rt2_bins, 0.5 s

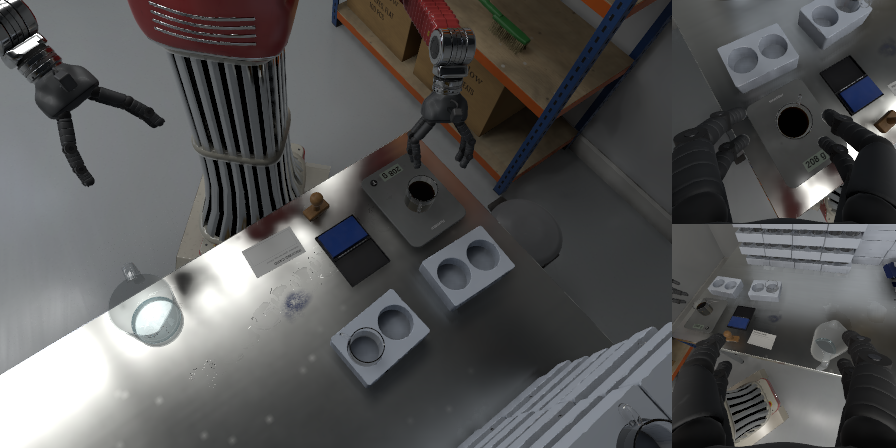R 425 -50 371, 35 66 -66, 86 -51 -5, 126, tips 18 -74 147, 18 74 147, -18 74 147, -18 -74 147. L 199 514 162, 55 12 -83, 20 -98 0, 84, tips 18 50 146, 18 -50 146, -18 -50 147, -18 51 147. Camera 863 338 1098, -45 -2 -89, -15 99 5

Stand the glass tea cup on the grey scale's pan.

1 128 128 128 128 128 128 0 128 128 128 128 128 128 128 128 128 128 128 128 128 128 128 128 128 128 83 128 128 128 128 128 128 128 128 128 128 128 128
